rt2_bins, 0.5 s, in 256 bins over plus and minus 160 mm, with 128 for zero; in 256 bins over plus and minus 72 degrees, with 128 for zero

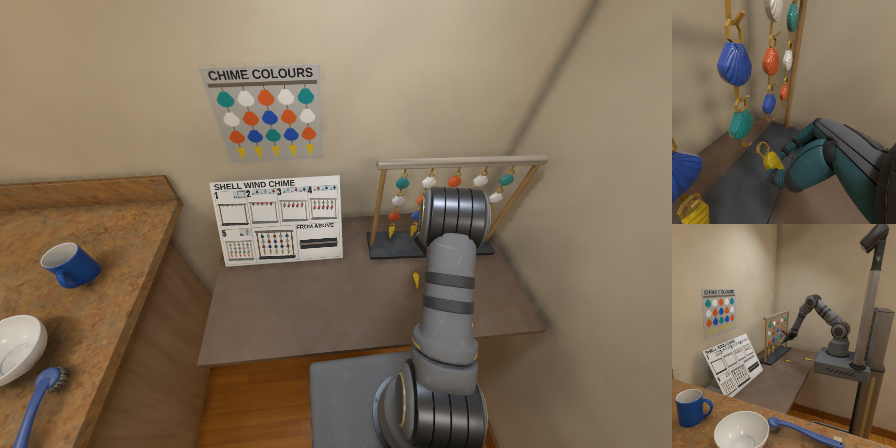R 530 -260 134, 62 -6 -78, -6 -100 3, 7, tips 13 25 105, 13 53 107, 5 37 58. Base. Head -7 49. Camera 18 149 820, 66 -8 -75, -12 -99 0

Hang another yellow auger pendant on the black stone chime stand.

0 132 126 126 128 127 128 255 128 128 128 128 128 128 128 128 128 128 128 128 128 128
